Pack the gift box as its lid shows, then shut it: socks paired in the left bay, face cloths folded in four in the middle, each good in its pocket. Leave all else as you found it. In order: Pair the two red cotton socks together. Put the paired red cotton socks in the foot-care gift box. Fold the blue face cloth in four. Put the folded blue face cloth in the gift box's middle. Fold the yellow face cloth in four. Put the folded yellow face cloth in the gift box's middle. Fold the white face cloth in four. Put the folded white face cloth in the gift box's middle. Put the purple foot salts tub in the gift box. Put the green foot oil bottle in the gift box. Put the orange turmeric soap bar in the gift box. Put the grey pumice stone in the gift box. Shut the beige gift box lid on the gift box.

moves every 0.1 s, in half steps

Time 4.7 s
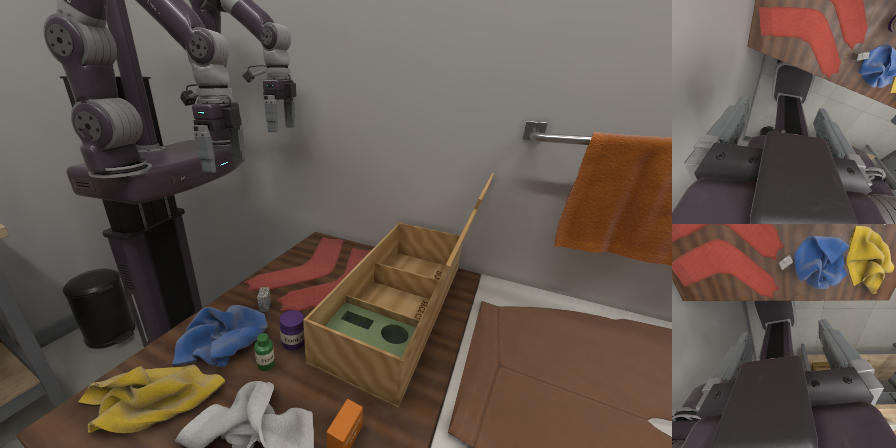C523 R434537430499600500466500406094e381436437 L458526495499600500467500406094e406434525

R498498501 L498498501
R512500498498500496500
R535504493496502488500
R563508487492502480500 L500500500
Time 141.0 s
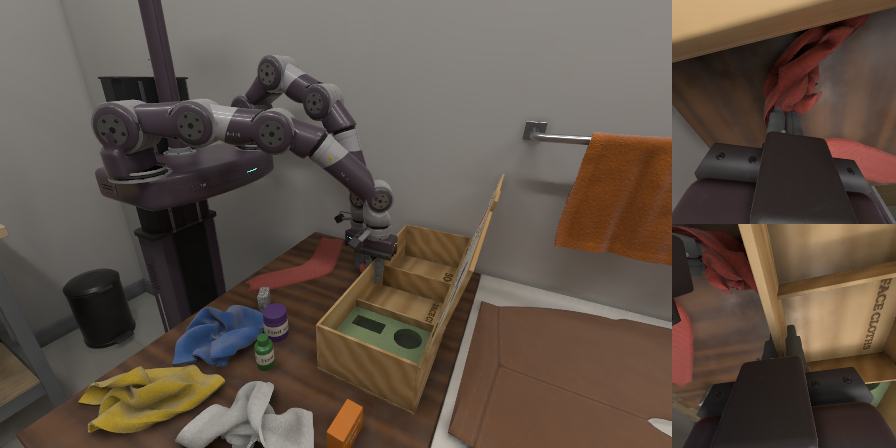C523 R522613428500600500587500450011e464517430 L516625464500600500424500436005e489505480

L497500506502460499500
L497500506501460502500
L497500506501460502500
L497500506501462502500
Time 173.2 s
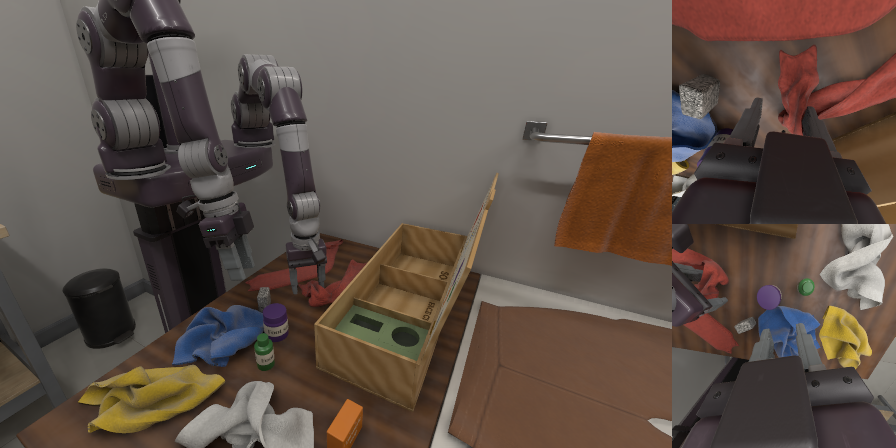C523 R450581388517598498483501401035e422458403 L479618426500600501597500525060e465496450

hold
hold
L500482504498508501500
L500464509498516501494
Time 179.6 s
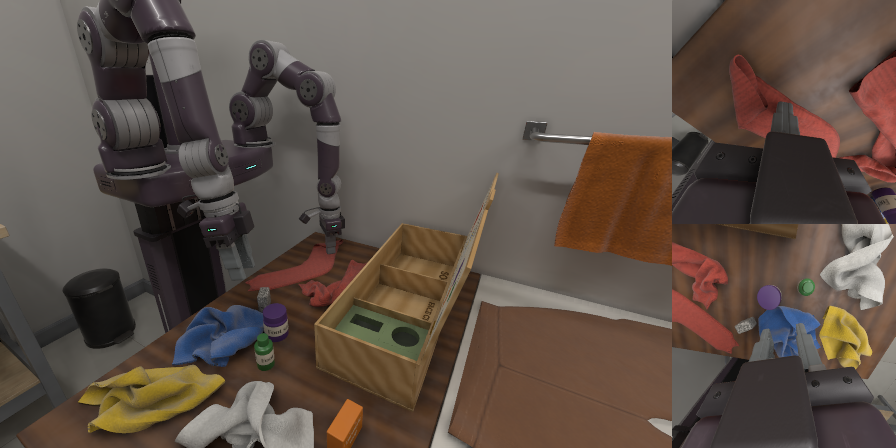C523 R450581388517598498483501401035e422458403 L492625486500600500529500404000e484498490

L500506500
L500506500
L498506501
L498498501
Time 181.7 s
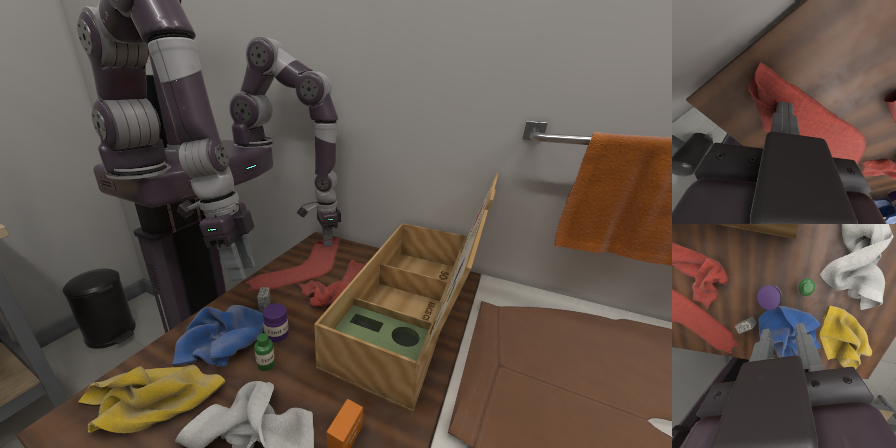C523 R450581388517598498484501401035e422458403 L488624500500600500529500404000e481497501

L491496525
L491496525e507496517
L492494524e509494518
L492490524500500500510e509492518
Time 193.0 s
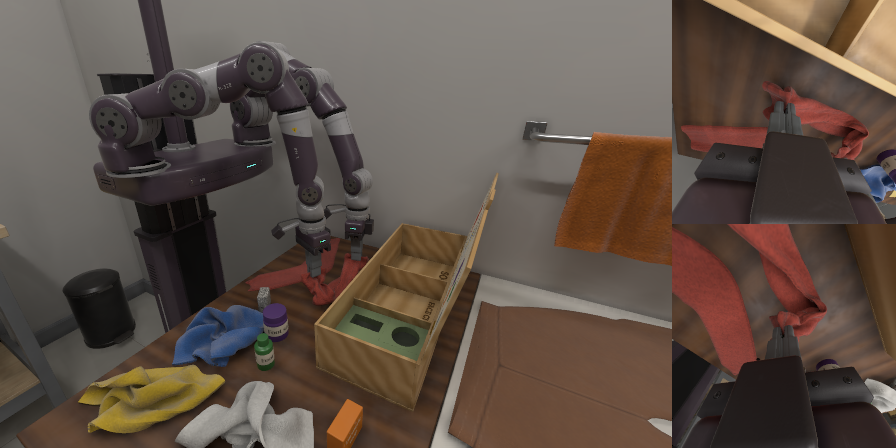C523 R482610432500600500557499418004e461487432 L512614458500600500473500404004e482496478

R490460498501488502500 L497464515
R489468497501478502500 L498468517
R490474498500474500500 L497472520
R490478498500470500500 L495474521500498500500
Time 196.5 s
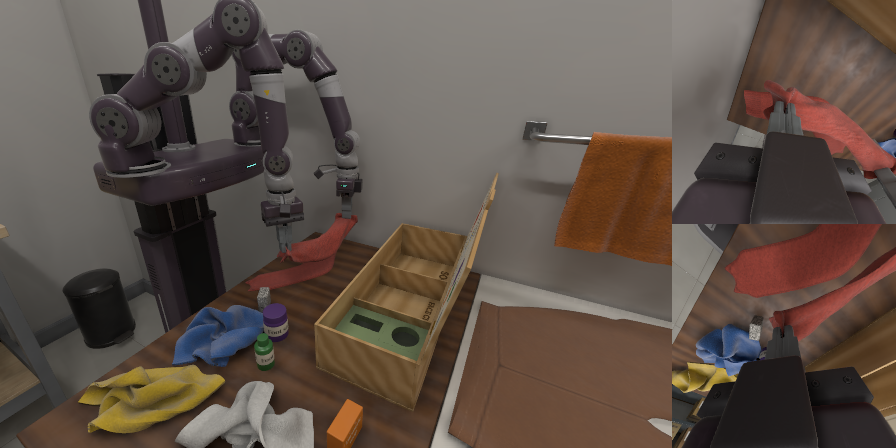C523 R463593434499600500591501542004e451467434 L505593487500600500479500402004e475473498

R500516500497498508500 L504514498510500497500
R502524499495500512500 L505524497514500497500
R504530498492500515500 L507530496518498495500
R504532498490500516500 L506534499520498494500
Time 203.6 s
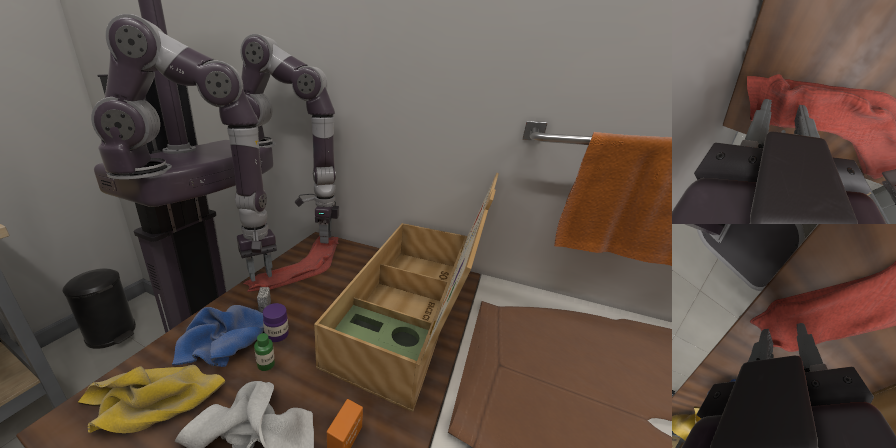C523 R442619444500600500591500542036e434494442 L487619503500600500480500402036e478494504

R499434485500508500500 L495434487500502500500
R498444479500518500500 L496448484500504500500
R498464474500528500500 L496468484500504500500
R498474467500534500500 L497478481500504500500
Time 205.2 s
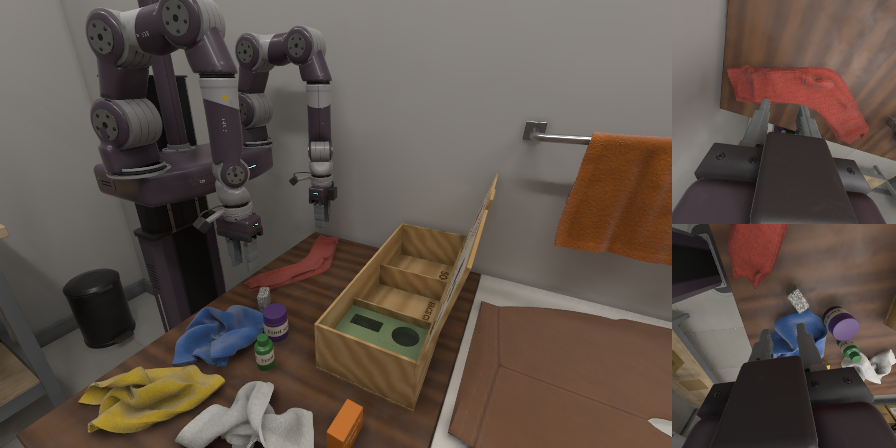C523 R441595417500600501590500456036e433468419 L486599488500600501467501406039e477472491

R496476462498536501500 L497480477498506501500
R497476463500534500500 L497482481500506500500
R496476466500532500500 L495482482500506500500
R496476466498534501500 L497480481500506500500
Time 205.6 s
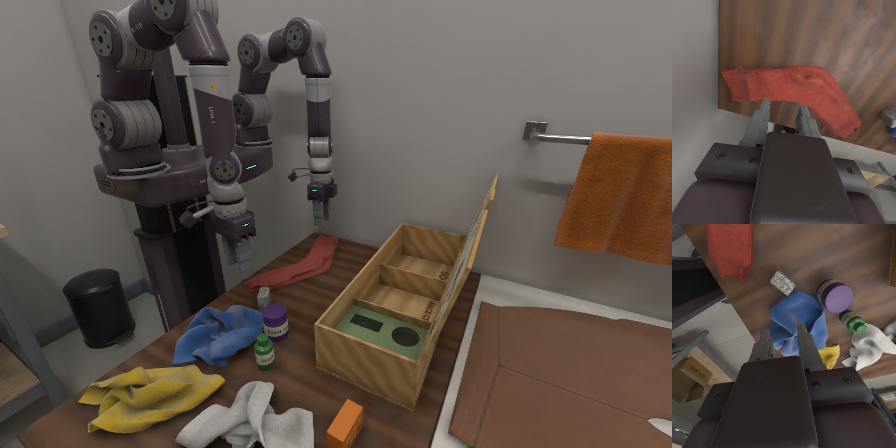C523 R441589408500600501574500433036e433463412 L486594483500600500462500407039e477468487

R497476463498536501500 L498480479500506500500
R497476463500536500500 L498480479500506500500
R497476463500534500500 L496482480
R497482472500526500500 L497486486498504501500
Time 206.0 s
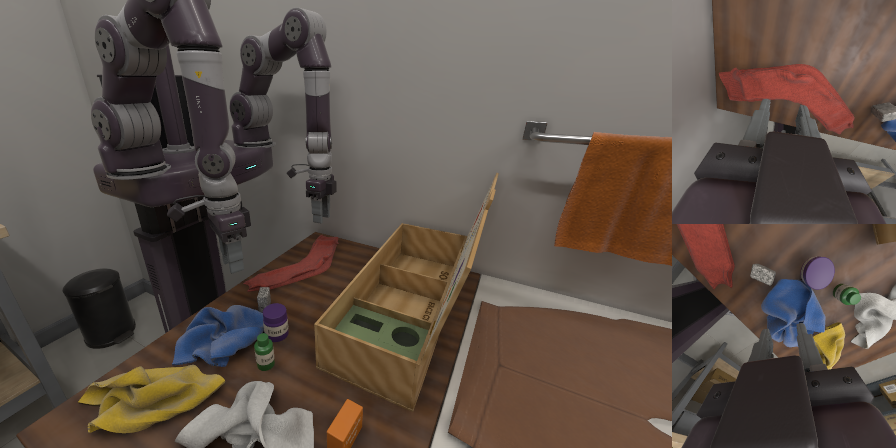C523 R440584401500600501554501416036e433458405 L486590478500600500459500409039e478464483

R498488483497516499500 L498490492
R499492494497508499500
L496498502
R498498501
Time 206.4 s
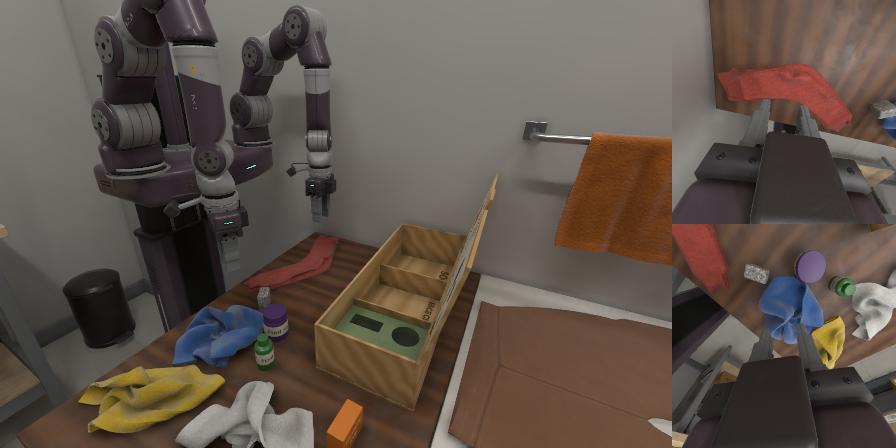C523 R440583399500600500550500413036e432457404 L485590477500600500458500409039e478463482

hold
R500500500
hold
L498504510500498500500
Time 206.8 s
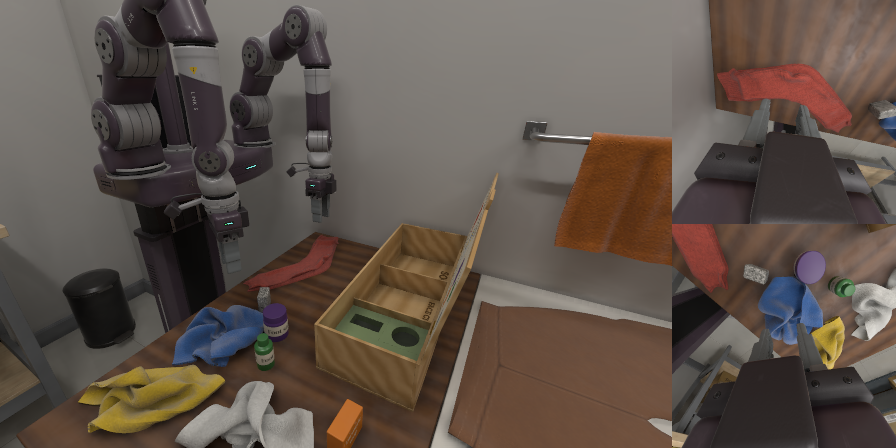C523 R440583399500600500550500413036e432457404 L485590477500600500458500409039e478463482

L500512522500496500500
L504524538501492497500
L506532551501488497500
L505538561500486500500
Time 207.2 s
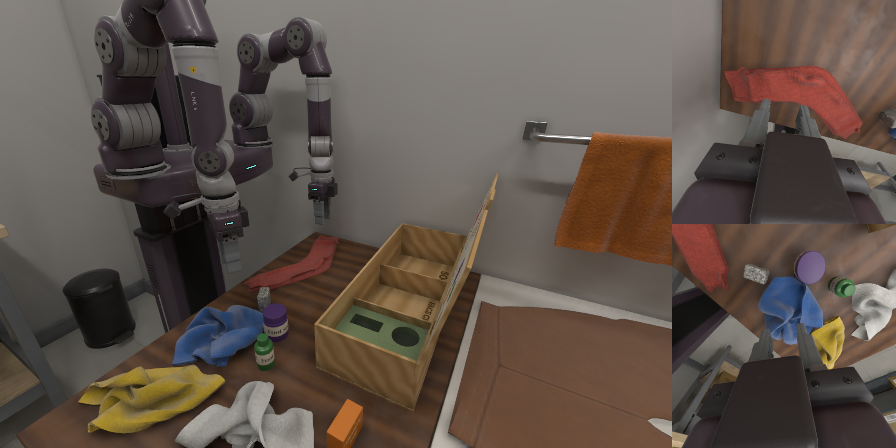C523 R440583399500600500550500413036e432457404 L486596486500600500464500407039e478468488

L507540564500486500500
L508542563502486499500
L507542560502486499500
L504546554501486497500
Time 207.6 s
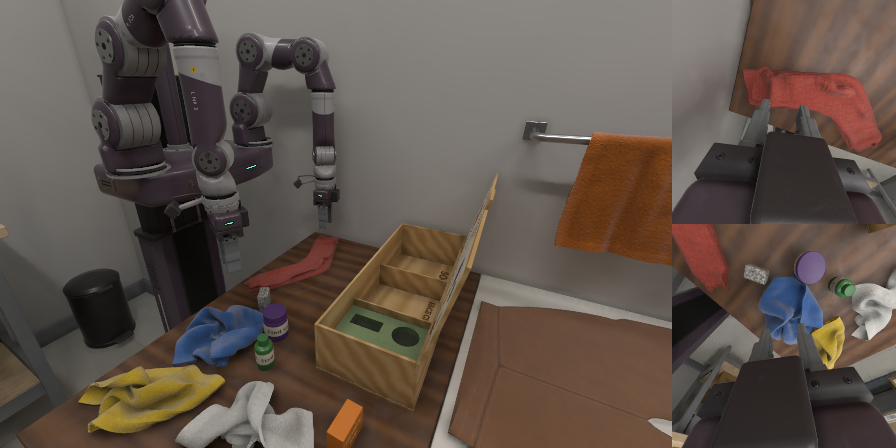C523 R440583399500600500550500413036e432457404 L488605498500600500474500403039e479477499

L501552549501488497500
L499548541502490499500
L500538530502492499500
L499522516
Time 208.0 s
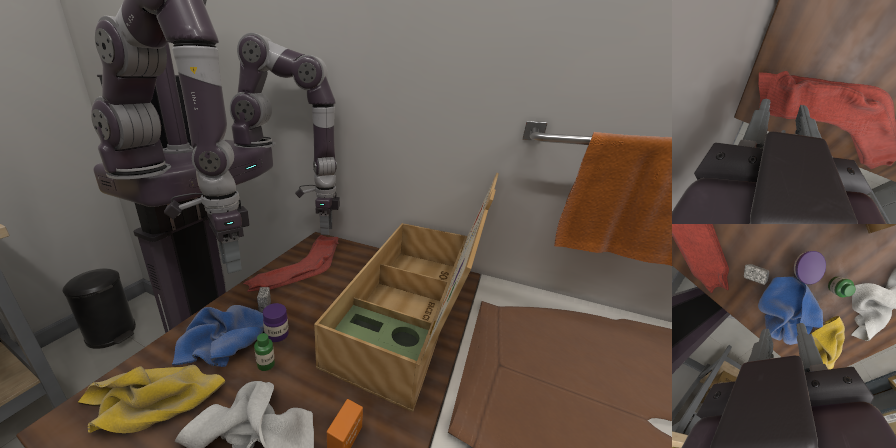C523 R440583399500600500550500413036e432457404 L488615506500600500481500402039e479487506

L499508507
hold
L498498501500498500500
hold
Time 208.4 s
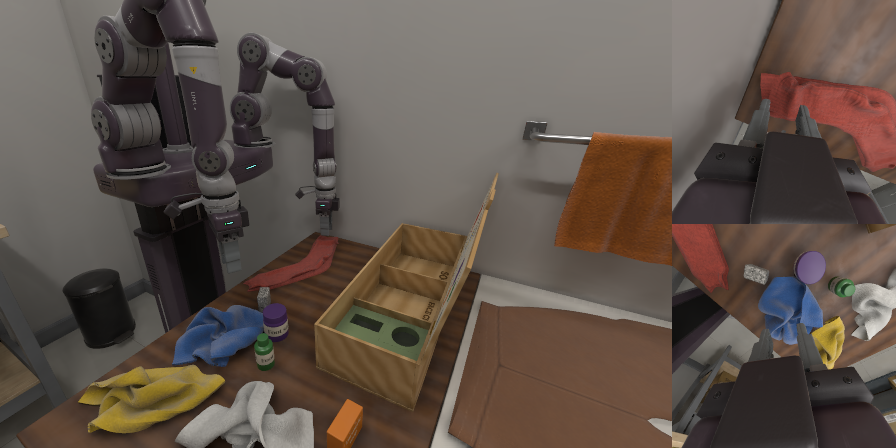C523 R440583399500600499550499413036e432457404 L488615506500600500481500402039e478488507

L498498501500500500500
R495498491500502500500 L497500499
R487496475500506500500 L497504499
R478494457500510500500 L499508498
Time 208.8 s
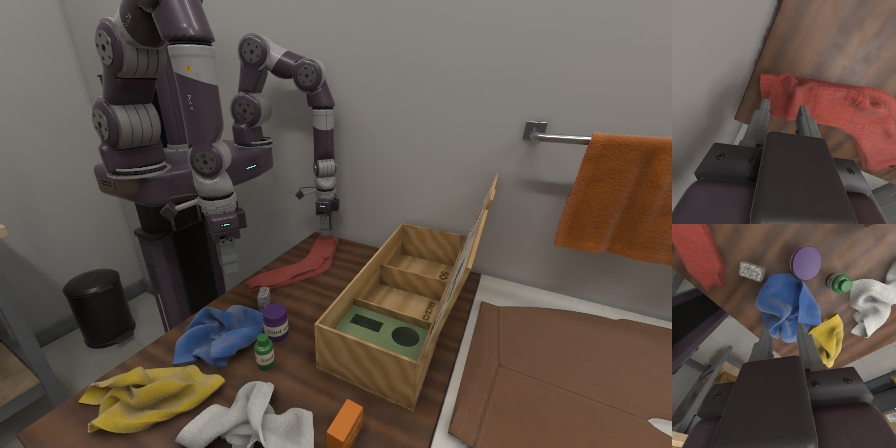C523 R439583396500600500548500412036e431457402 L488616506500600500481500402039e478489507

R469494442500514500500 L498512496
R469494442500516500500e480496449 L496512497
R476496454500512500500e482496462 L497508499
R483494464498508501500 L497506499
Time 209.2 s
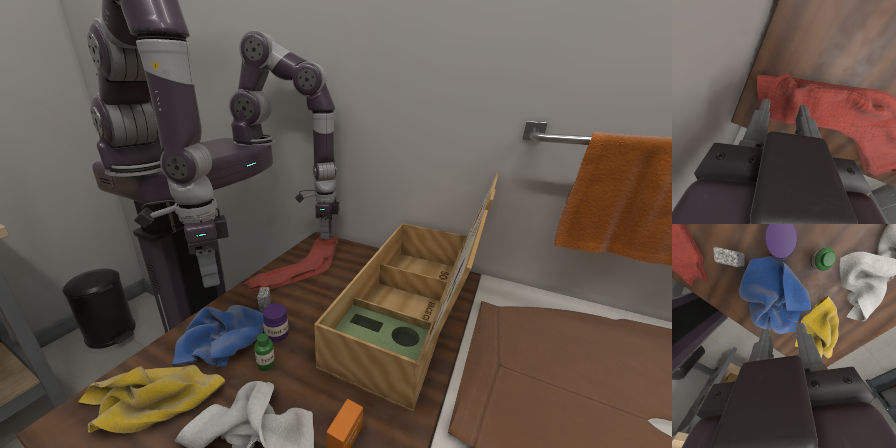C523 R434583385500600500539500408036e427456392 L488618506500600500481500402039e478491507

R486494469498508501500 L498506501
R486492469500508500500 L498504501
R479492457503510501500e470498477 L499506498
R473492440500514500500e457500478 L498512496
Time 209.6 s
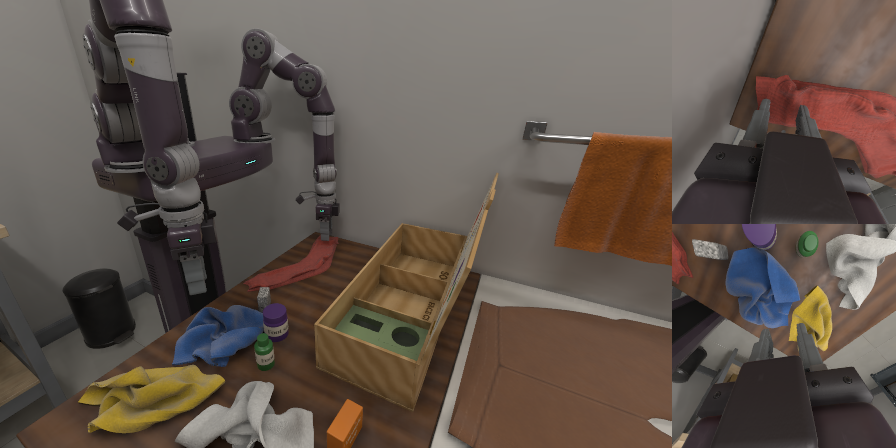C523 R430582377500600498533498406036e424455387 L488620505500600500481500402039e478493506

R471496445503514501500 L496512497
R480488454504512498500 L500504500
R489492474502508499500 L498504501
R495498494 L498502501498500501500
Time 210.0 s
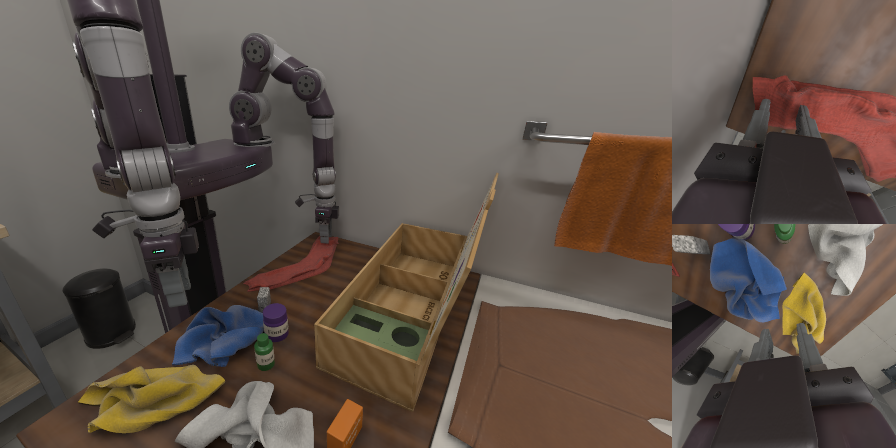C523 R427581370500600501526501403036e417456383 L487622505500600500481500402039e478495506

hold
hold
hold
hold
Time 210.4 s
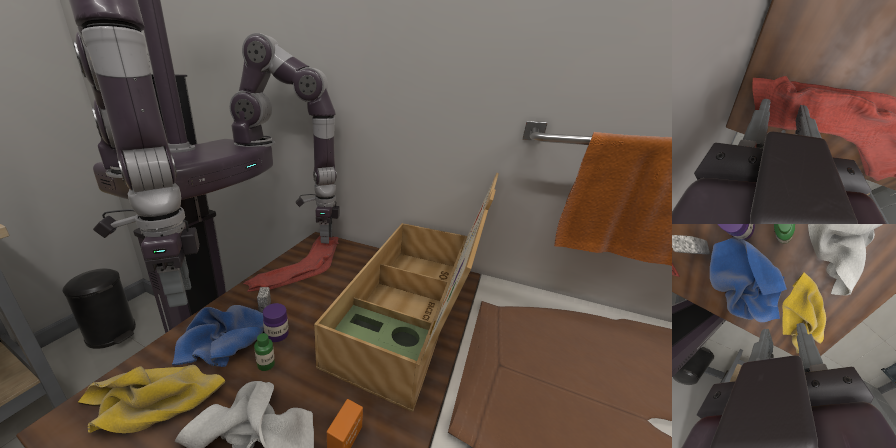C523 R427581370500600500526500403036e417456383 L487622505500600500481500402039e479495506

hold
R499498503
hold
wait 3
L498500501
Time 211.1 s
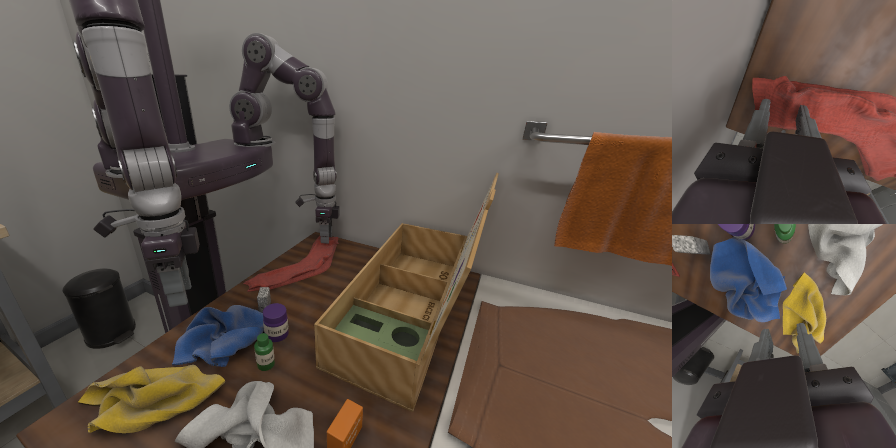C523 R427581370500600500526500403036e417456383 L487622505500600500481500402039e479495506

L498502501
L499504503
L499504503
L498504501
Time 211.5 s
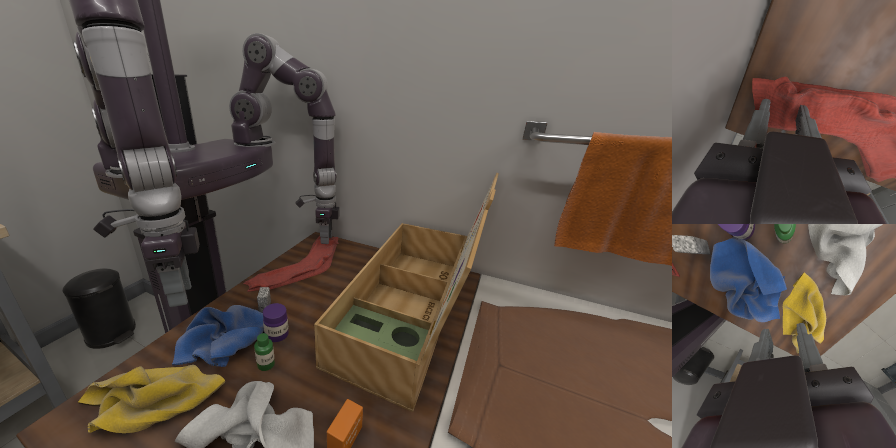C523 R427581370500600500526500403036e417456383 L487623505500600500481500402039e479496506

L500502500
L500502500
L498502501
L498504501
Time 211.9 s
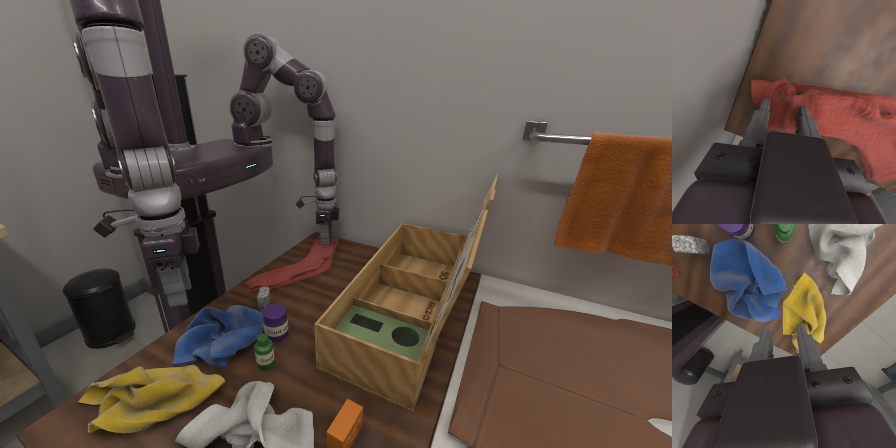C523 R427581370500600500526500403036e417456383 L488623505500600500481500402039e479497506

hold
hold
L498500501
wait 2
L498498501500500500494
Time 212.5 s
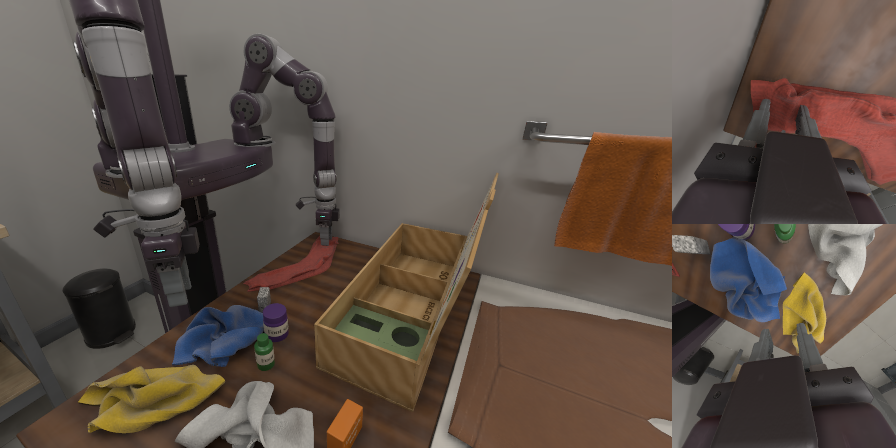C523 R427581370500600500526500403036e417456383 L487624505500600500481500402039e479497506

L497500499
L498502496500500500496
L498504496
L498504496500500500495
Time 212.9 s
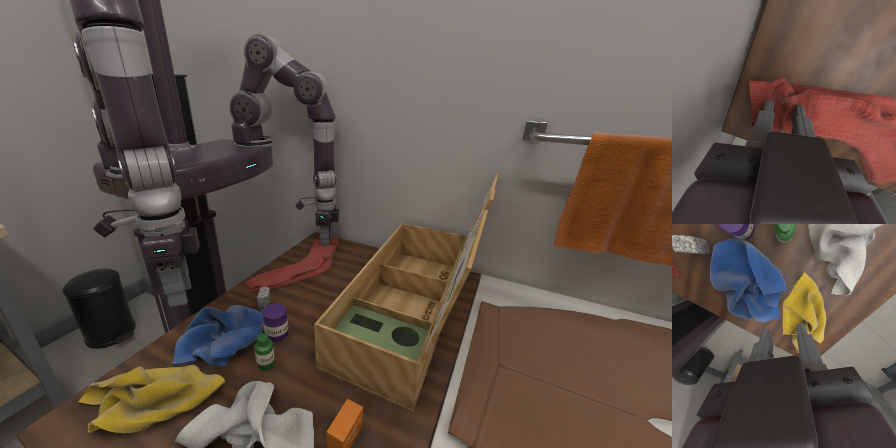C523 R427581370500600500526500403036e417456383 L487624504500600500481500402029e479498506

L497504495
L497502495500500500496
L497502495
L498502496500500500494
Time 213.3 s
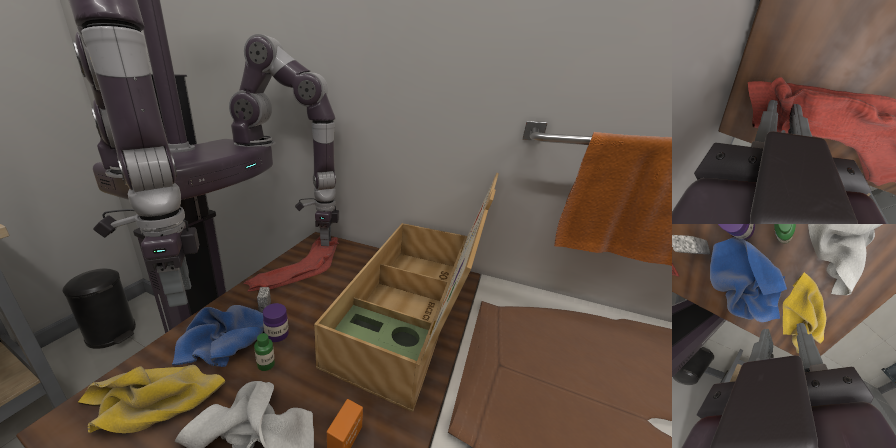C523 R427581370500600500526500403036e417456383 L487625503500600500481500402021e479498505

L498502496
L498502496500500500495
L497502495
L497504495499500498497
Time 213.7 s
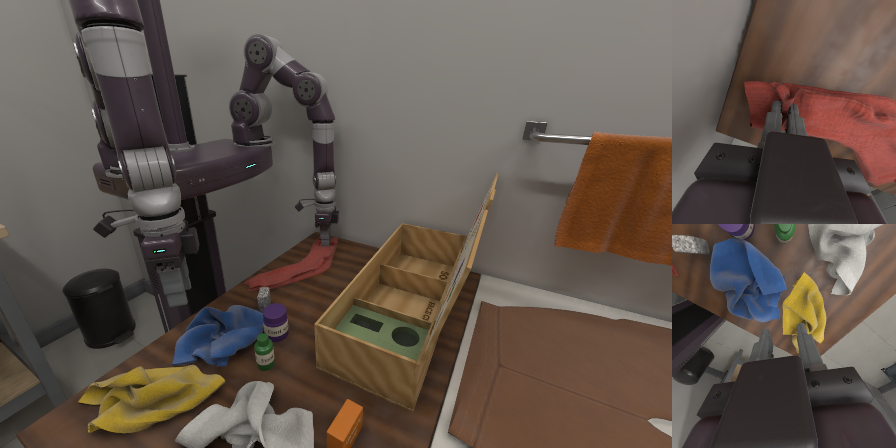C523 R427581370500600500526500403036e417456383 L487625502500600500481500402012e479498504

L495502496
L496502497500500500495
L496502497
hold
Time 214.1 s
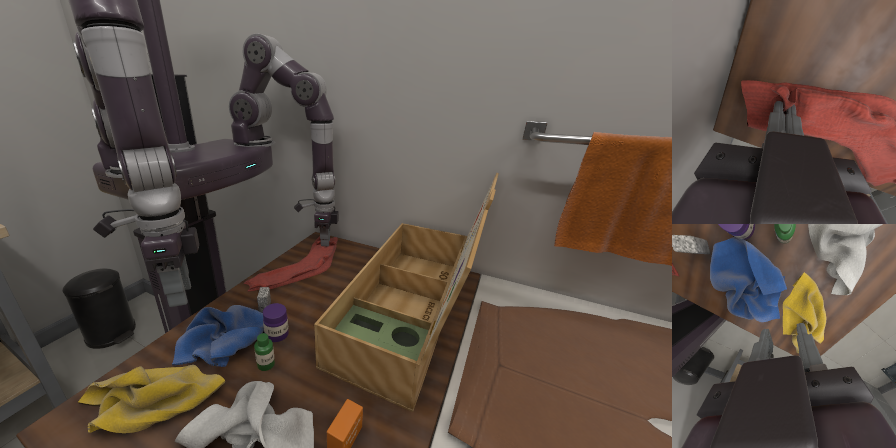C523 R427581370500600500526500403036e417456383 L487625501500600500481500402005e478498503

L500504500
hold
L498502501
hold
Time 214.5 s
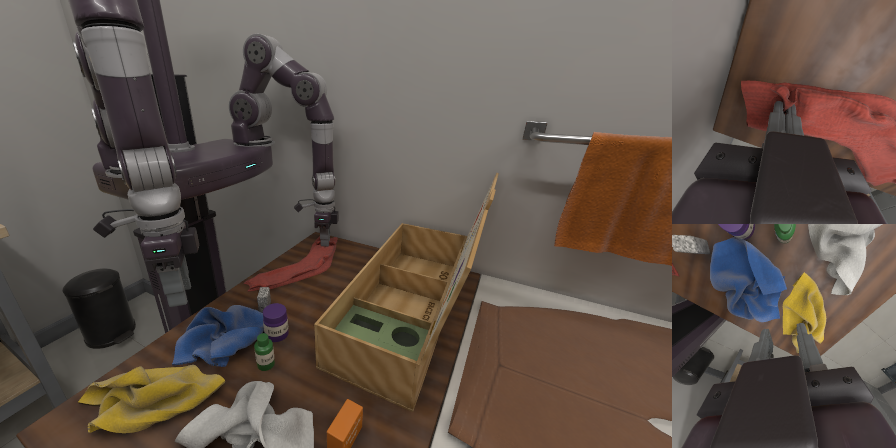C523 R427581370500600500526500403036e417456383 L487625501500600500481500402005e478498503

L500502500
hold
hold
L498498501
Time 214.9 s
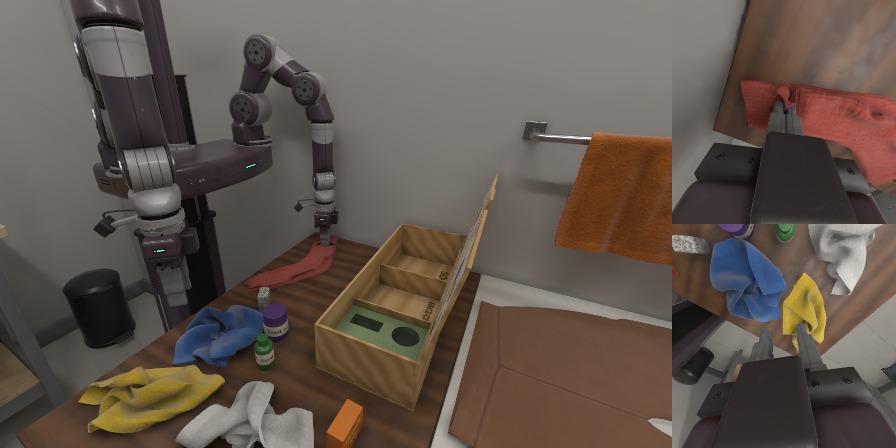C523 R427581370500600500526500403036e417456383 L487625501500600501481501402005e478498503

hold
hold
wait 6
L498498501500500500507
hold
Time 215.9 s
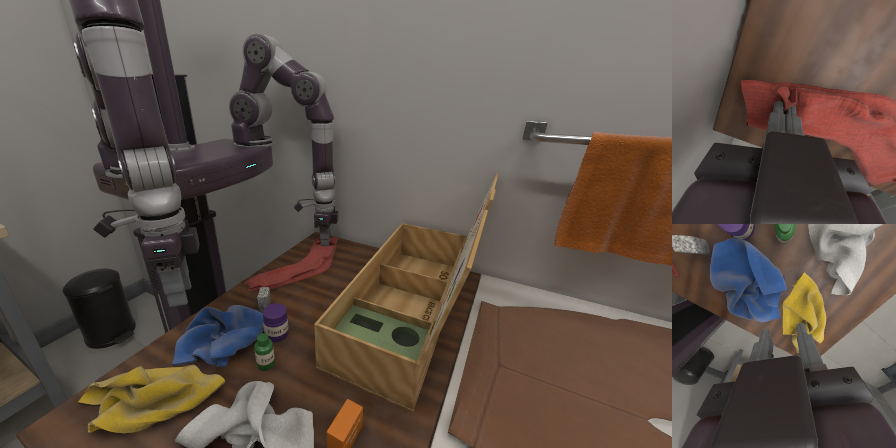C523 R427581370500600500526500403036e417456383 L487625501500600500481500402005e478498503

hold
L498500501500500500490
hold
hold
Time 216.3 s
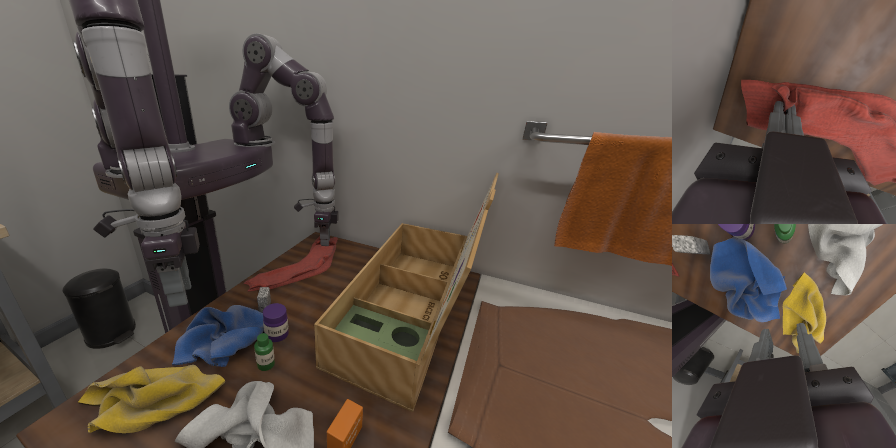C523 R427581370500600500526500403036e417456383 L487625501500600501481501402005e478498503

hold
hold
hold
L501500502
hold
L499500503
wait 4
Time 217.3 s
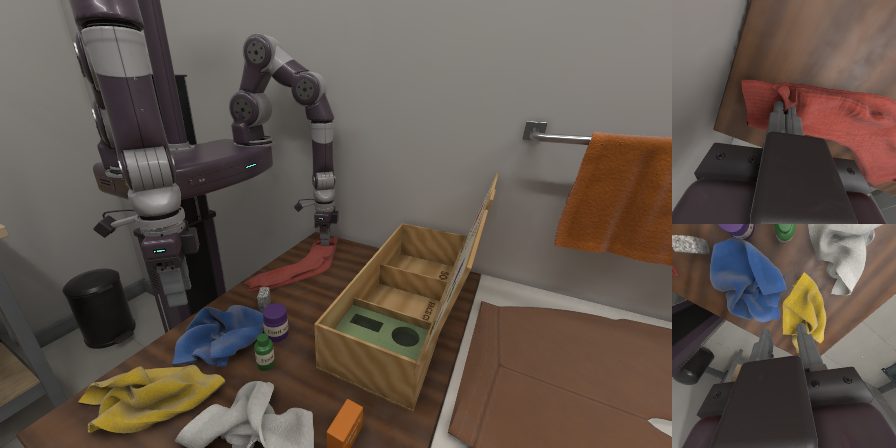C523 R427581370500600500526500403036e417456383 L487625501500600500481500402005e478498503

L499500503500500500510
L499502503500500500505
L500500504
L501498506499500498503
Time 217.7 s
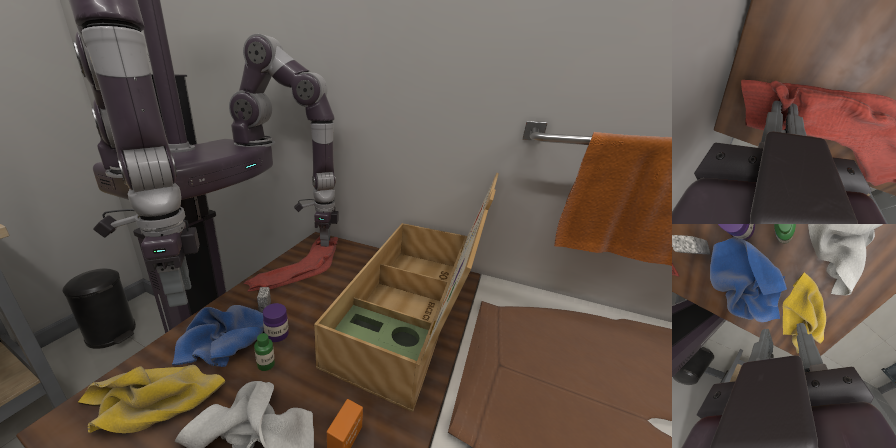C523 R427581370500600500526500403036e417456383 L487625502500600500481500402010e478498503

L500498509499500498510
L500500509
L499500507500500500505
L501500506
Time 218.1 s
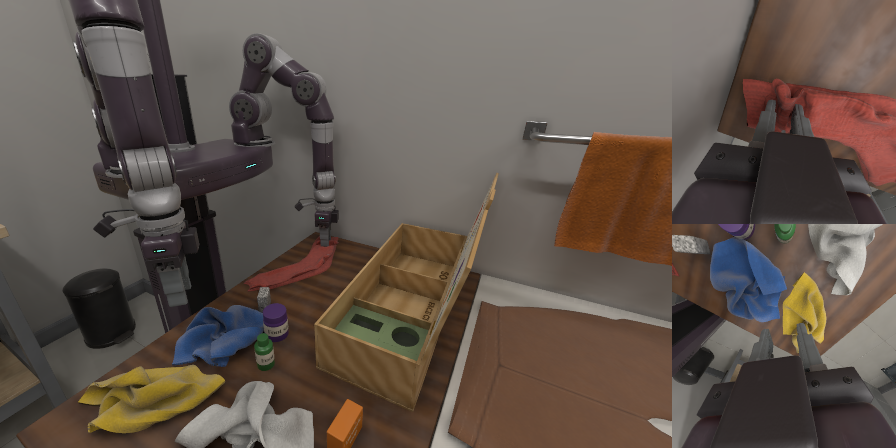C523 R427581370500600500526500403036e417456383 L487625503500600500481500402025e478498504

L499500507500500500506
L499502507
L499502507500500500505
L499500507
